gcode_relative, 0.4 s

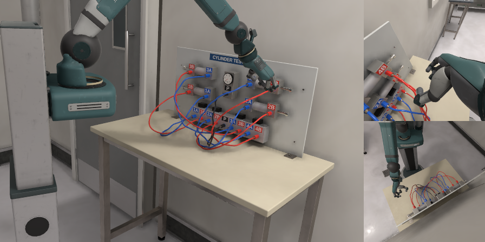R 690 -51 1151, 41 53 -74, 41 -83 -37, 34, tips 15 13 109, 15 80 110, 7 44 74. Base. Camera -115 -1030 1396, 42 85 -31, 90 -43 5

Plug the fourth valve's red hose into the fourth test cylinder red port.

G91 G1 X-67.0 Y-53.5 Z1.2 A-8.1 B1.3 C5.2 S33.8
